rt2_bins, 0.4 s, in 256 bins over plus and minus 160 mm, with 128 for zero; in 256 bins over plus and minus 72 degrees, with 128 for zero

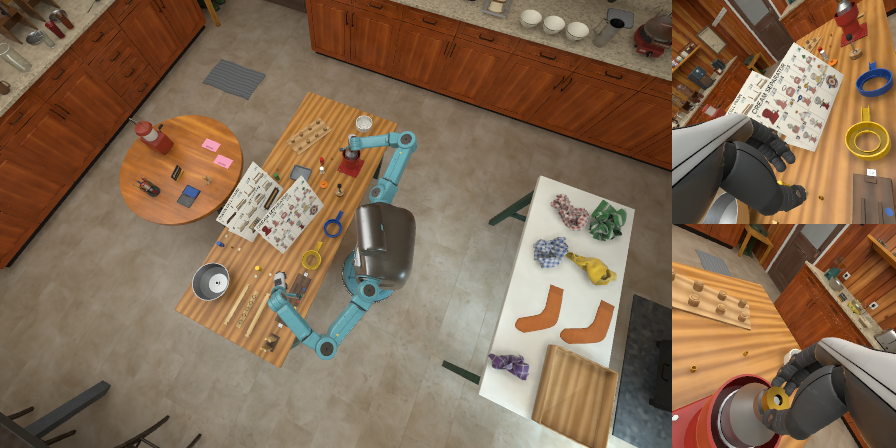R 278 -633 234, 1 0 -100, 22 -98 0, 26, tips 14 26 124, 25 66 126, 6 67 125. L 475 262 336, 0 0 -100, -50 87 0, 28, tips 15 -26 124, 24 -68 125, 6 -68 125. Base. Camera 142 364 1762, 9 -30 -95, -98 -18 -3

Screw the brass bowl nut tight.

0 128 128 128 128 128 166 175 126 117 131 129 135 130 128 134 130 128 128 128 128 128 128 182 128 128 128 128 128 128 128 128 128 128 128 128
